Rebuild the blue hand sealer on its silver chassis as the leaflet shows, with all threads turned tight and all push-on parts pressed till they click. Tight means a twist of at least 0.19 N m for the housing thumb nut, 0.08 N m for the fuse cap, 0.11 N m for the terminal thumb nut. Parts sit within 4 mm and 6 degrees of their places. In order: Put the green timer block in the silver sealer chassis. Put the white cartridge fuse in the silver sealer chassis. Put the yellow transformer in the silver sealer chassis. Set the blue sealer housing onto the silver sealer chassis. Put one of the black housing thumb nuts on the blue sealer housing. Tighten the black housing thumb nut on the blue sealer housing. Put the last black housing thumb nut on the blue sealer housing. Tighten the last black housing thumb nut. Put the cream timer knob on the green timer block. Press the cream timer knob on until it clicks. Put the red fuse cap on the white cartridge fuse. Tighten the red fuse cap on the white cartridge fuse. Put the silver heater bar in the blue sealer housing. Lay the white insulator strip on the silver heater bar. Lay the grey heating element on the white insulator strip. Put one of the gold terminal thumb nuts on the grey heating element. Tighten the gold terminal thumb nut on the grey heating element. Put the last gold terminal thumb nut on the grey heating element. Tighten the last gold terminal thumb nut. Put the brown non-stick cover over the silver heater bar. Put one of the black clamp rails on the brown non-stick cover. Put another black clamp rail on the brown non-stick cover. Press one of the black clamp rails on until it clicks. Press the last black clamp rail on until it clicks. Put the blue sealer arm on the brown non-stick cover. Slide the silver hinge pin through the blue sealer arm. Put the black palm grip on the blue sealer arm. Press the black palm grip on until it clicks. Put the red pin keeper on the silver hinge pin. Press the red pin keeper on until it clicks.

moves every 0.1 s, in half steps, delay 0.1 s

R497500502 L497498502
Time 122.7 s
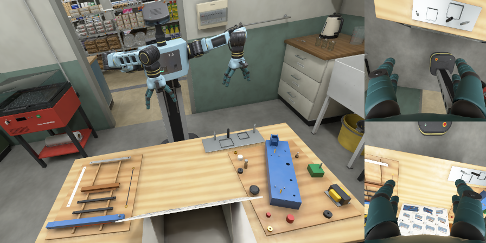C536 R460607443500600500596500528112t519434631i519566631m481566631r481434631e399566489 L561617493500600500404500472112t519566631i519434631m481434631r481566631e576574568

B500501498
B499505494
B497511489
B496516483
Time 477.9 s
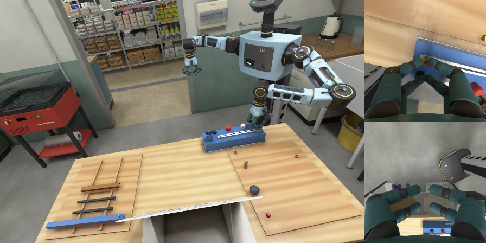C536 R500632563500600500599500510013t519485609i519514609m481515609r481485609e526592633 L581667451500600500403500475010t519513631i519487630m481494627r481506627e653618425

L529498495500666500500
L526498491500664500500
L524498485500664500500
L520498483500658500500
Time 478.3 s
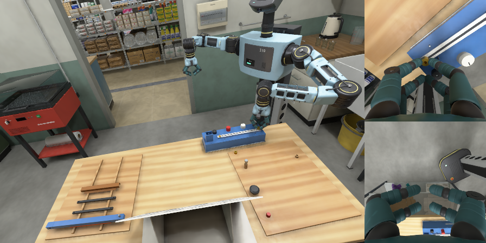C536 R500632563500600500599500510013t519485609i519514609m481515609r481485609e526592633 L585667451500600500419500559010t519513631i519487630m481494627r481506627e656614424

L514498485500616500500
L508498491500568500500
Lt499491496i500514494m500505498r500495498
hold
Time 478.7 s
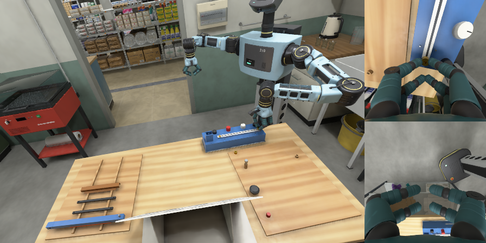C536 R500632563500600500599500510013t519485609i519514609m481515609r481485609e526592633 L587667448501600500467500595010t519513631i519487630m481494627r481506627e659612424

hold
hold
L504498502500494500500t500493497i500511495m500505498r500496498e499494498
L502498503500482500500t500498499i500504498m500502499r500498499
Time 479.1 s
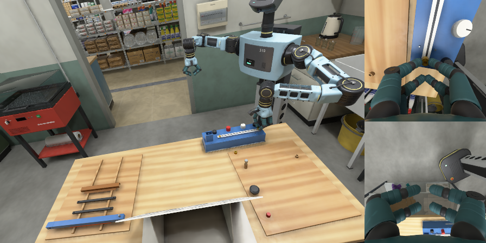C536 R500632563500600500599500510013t519485609i519514609m481515609r481485609e526592633 L587667448501600500469500595010t519513630i519487630m481494628r481506628e659611424

L499498508500440500500t500501500i500499500m500499500r500501500
L494498515500396500500t500503500i500497500m500497500r500503500
L489500518500362500500t500503500i500496500m500496500r500504500
L483500518500344500500
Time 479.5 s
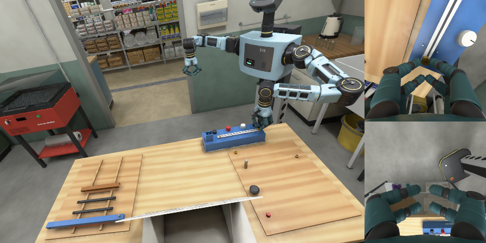C536 R500632563500600500599500510013t519485609i519514609m481515609r481485609e526592633 L586667450501600501440500580015t519516631i519485631m481492628r481508628e658611424

L478500511500338500500i500499500
L476500508500336500500t500501500i500499500m500497501r500503501
L477498502500338500500m500495502r500505502
L476498498498338501500t500501500m500494502r500506502
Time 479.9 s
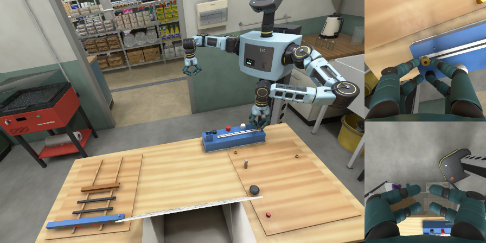C536 R500632563500600500599500510013t519485609i519514609m481515609r481485609e526592633 L583667451500600501400500507019t519517631i519483631m481489628r481512628e655615424

L478500491500338500500m500495502r500505502e480516503
L480500487500336500500m500496501r500504501e480512503
L484500482500336500500i500499500m500497501r500503501
L489498478500336500500
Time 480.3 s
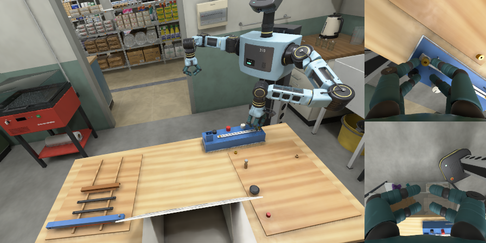C536 R500632563500600500599500510013t519485609i519514609m481515609r481485609e526592633 L579667450500600501431500428020t519518631i519482631m481483630r481517630e652618425

L495500476500336500500
L499498476500336500500
L505500476500336500500
L510500477499346498500
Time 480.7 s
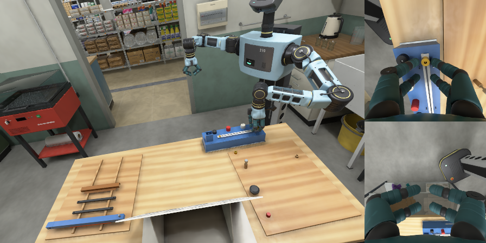C536 R500632563500600500599500510013t519485609i519514609m481515609r481485609e526592633 L578667446499600500511500401021t519518631i519481631m481482631r481518631e651620425

L510500483500386500500
L507498490500434500500
L505500496500472500500
hold
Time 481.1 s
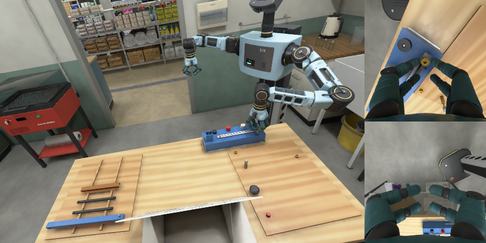C536 R500632563500600500599500510013t519485609i519514609m481515609r481485609e526592633 L579667444500600500565500424021t519518631i519481631m481482631r481518631e653621426

hold
L501498502
hold
Lt500496500i500504500m500504500r500496500
hold
L500498503500510500500t500496500m500504500r500496500
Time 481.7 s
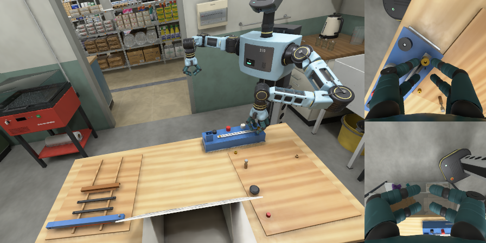C536 R500632563500600500599500510013t519485609i519514609m481515609r481485609e526592633 L579667444500600500567500425020t519517631i519482631m481482631r481518631e653621426

L496498508500550500500t499500500i500501500m500501500r500499500
L492500516500598500500t500497498i500505498m500505498r500495498
L494500522500636500500t500493497i500511496m500511496r500490496
L496500525500656500500t500490496i500514494m500514494r500486494
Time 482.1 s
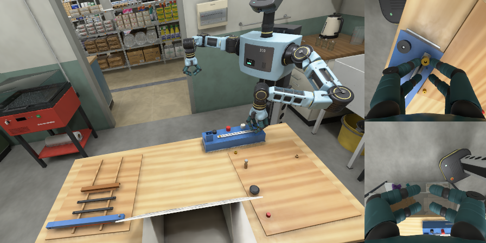C536 R500632563500600500599500510013t519485609i519514609m481515609r481485609e526592633 L578666445500600500550500414014t518515631i519485630m481486630r481514630e652621426

L502498526500662500500
L508498527500664500500t500490497i500513495m500507497
L514498525500666500500
L518498521500666500500
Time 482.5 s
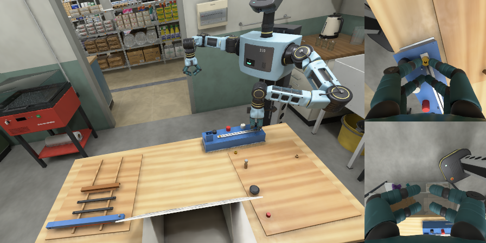C536 R500632563500600500599500510013t519485609i519514609m481515609r481485609e526592633 L578667448500600500469500405010t519513630i519487630m481494627r481506627e650620425

L520498517500666500500
L524498512500666500500
L528500507500666500500
L528500501500664500500
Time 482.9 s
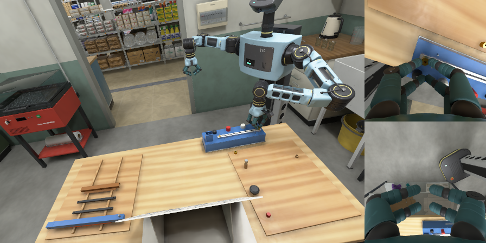C536 R500632563500600500599500510013t519485609i519514609m481515609r481485609e526592633 L580667451500600500407500464010t519512630i519487630m481494628r481506627e652617425

L526500495500664500500i500515493
L526498491502664499500
L524498485502666499500
L518500481500658500500
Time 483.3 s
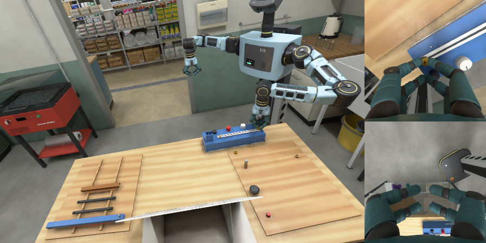C536 R500632563500600500599500510013t519485609i519514609m481515609r481485609e526592633 L584667451500600500413500550010t519512630i519487630m481494628r481506627e656614424

L512500486500618500500
hold
hold
hold
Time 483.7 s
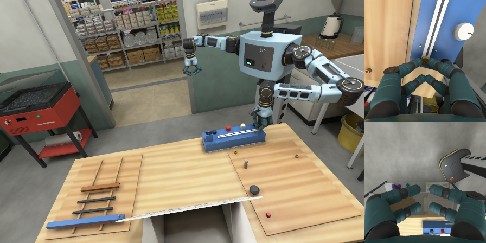C536 R500632563500600500599500510013t519485609i519514609m481515609r481485609e526592633 L587667449500600500466500594010t519512630i519487630m481494628r481506627e659611424

hold
hold
L501498502500496500500t500494498i500511496m500505498r500495498
L500498503500482500500t500498499i500504498m500502499r500498499
L497498510500442500500t500501500i500499500m500499500r500501500
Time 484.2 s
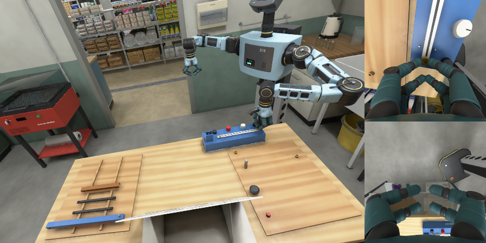C536 R500632563500600500599500510013t519485609i519514609m481515609r481485609e526592633 L587667448500600500469500595010t519512630i519487630m481494628r481506627e659611424

L492500516500396500500t500503500i500497500m500497500r500503500
L488500517500362500500t500503500i500497500m500497500r500503500e477512500
L482500516500346500500m500497500
L480500513500340500500r500502500
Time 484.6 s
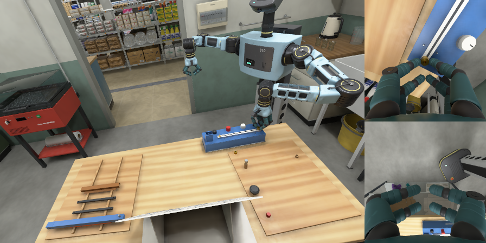C536 R500632563500600500599500510013t519485609i519514609m481515609r481485609e526592633 L585667450501600500432500574016t519515631i519483630m481492628r481509628e657613424

L477498510498338501500t500501500m500495501r500505501
L477498502498336501500t500502500m500494502r500506502
L478498497500336500500i500499501m500493503r500506503
L478500491500336500500r500505502
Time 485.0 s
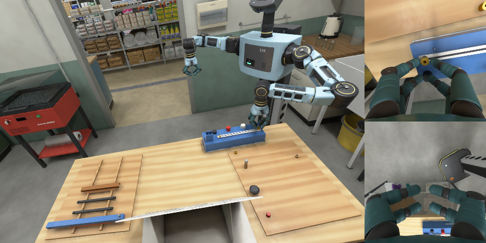C536 R500632563500600500599500510013t519485609i519514609m481515609r481485609e526592633 L582666452500600500400500496019t519517631i519483630m481487629r481513628e653616424

L480500487500336500500
L484500482500336500500m500498501r500502501
L489500478500336500500
L495500476500338500500m500499500
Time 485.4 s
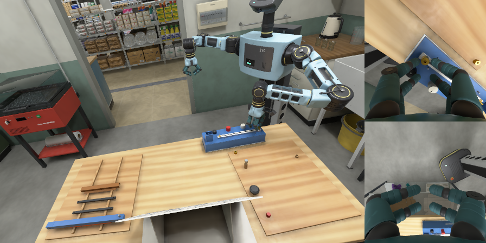C536 R500632563500600500599500510013t519485609i519514609m481515609r481485609e526592633 L578667450500600500439500421021t519518631i519482631m481483631r481518630e651619425

L499500476500338500500
L506500475500338500500
L509498476499344498500
L510500483499384498500
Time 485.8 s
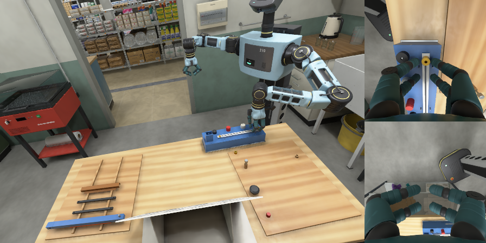C536 R500632563500600500599500510013t519485609i519514609m481515609r481485609e526592633 L577667446500600501522501402021t519518631i519482631m481482631r481518631e651621426

hold
hold
hold
hold
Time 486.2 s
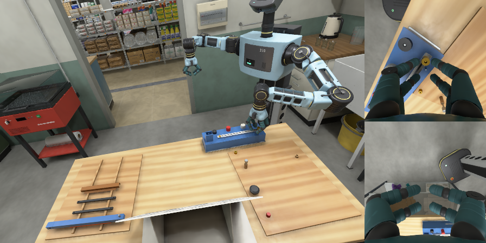C536 R500632563500600500599500510013t519485609i519514609m481515609r481485609e526592633 L578667444500600500566500425021t519518631i519482631m481482631r481518631e652621426

hold
Lt500496501i500506500m500505500r500495500
L501498502500508503500
L499498508500550503500t500496500
L496498515501598502500t500498499i500504499m500503499r500496499
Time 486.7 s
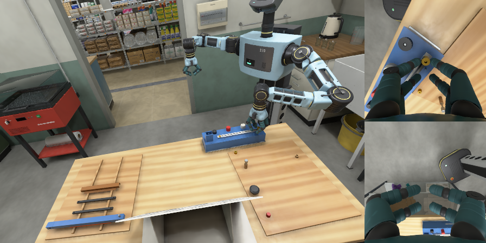C536 R500632563500600500599500510013t519485609i519514609m481515609r481485609e526592633 L578667444500600500566500425015t519516631i519485631m481485631r481515631e652621426

L496500521500638500500t500494497i500509495m500508496r500492496
L496500525500656500500t500491496i500515493m500513494r500487494
L502500526500662500500t500491496i500515493m500512494r500488494
L508498527500664500500t500491496i500515493m500509496r500491496
